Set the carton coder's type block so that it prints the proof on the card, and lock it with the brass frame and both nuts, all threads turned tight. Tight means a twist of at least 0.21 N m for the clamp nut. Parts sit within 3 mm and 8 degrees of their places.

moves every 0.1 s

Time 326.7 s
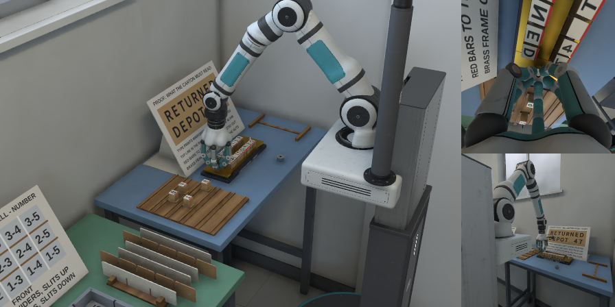C531 R484787721500600500533500405017t500484646i516494646m511513646r491514646l484495647e542644698

R502503500500554500500
R501503500500555500500
R501503500500555500500
R502503500500554500500
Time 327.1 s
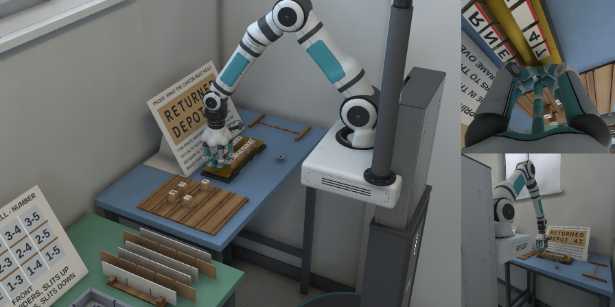C531 R484788721500600500464500407017t500483647i516494646m510513646r491514646l484495647e542645698

R502503500500554500500i499502500
R502503500500554500500l501500499
R502503500500554500500i499503500
R502503500500555501500
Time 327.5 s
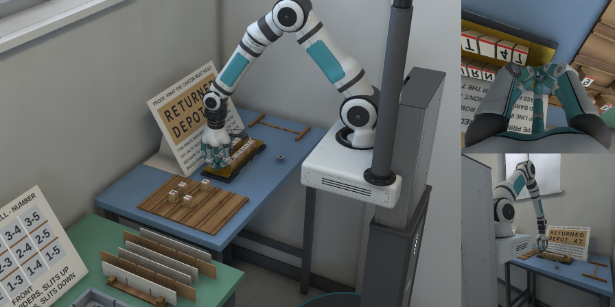C531 R484788721500600500405501469017t500483647i516493646m509513646r490514646l484495646e542645698

R502503500500555501500i499504501r500499501
R501503500500554500500i500504501
R501503500500554500500
R502504500500554500500l501501500
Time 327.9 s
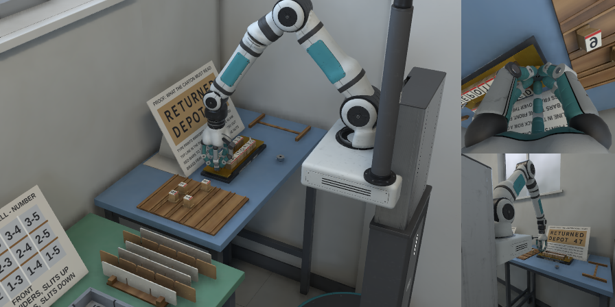C531 R484787721500600500412500547018t500483647i515494647m509514646r489513647l484494646e542644698

R502504500500554500500i501505500r501499500
R502504500500555500500r501499499
R502504500500555500500
R502504500500554500500
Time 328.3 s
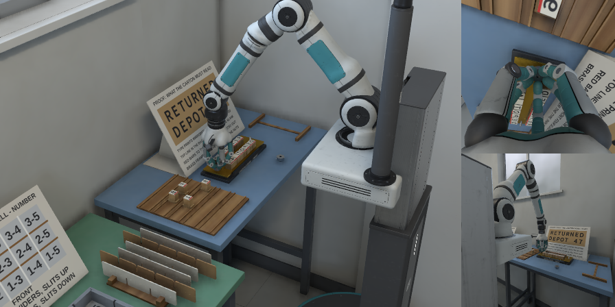C531 R484787721500600501463499593018t500483647i515494647m509514646r489514647l484495647e542644698

R502504500500554500500i502504499l502500499
R502504501500554500500r502499499
R502504501500554500500i502504500
R501503500500554501500i501503500l501500500
